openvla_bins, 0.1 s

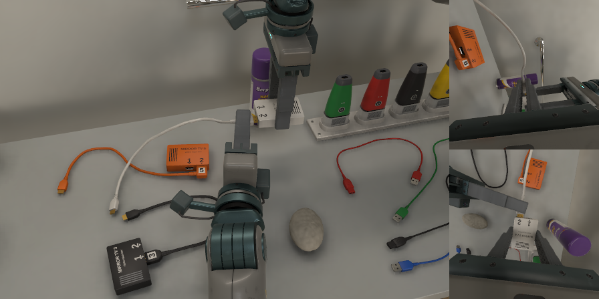R 95 -69 820, 0 70 72, -12 -71 69, 54. L 32 -50 808, 6 -71 70, 0 -70 -72, 9. Camera 662, 0 -70 -72

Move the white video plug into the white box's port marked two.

128 128 128 128 128 128 88 131 127 128 128 128 128 1
